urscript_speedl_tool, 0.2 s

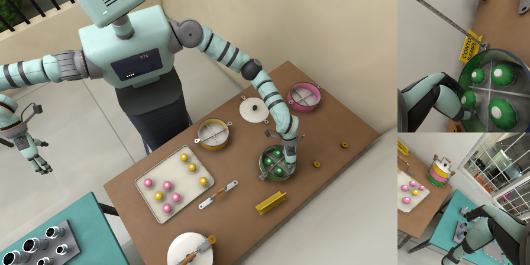R -549 686 245, 0 100 0, 36 0 -93, 81, tips 13 -10 103, 18 89 104, 3 90 105. L 340 958 301, 26 97 2, -10 0 100, 19, tips 13 -17 104, 12 -60 105, 5 -37 56. Base. Camera 1020, -5 90 43, 100 6 0

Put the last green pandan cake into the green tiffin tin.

speedl(in_tool([0.000, 0.000, 0.000, 0.00, 0.00, 0.00]), a=5) # right
rq_move(0) # right
set_thumb([0.000, 0.000, 0.000]) # right
set_index([0.000, 0.000, 0.000]) # right
set_middle([0.000, 0.000, 0.000]) # right
speedl(in_tool([0.012, 0.001, 0.034, 0.00, 0.00, 0.00]), a=5) # left
rq_move(240) # left
set_thumb([0.000, 0.000, 0.000]) # left
set_index([0.000, 0.000, 0.000]) # left
set_middle([0.000, 0.000, 0.000]) # left
set_base([0.000, 0.000, 0.00])
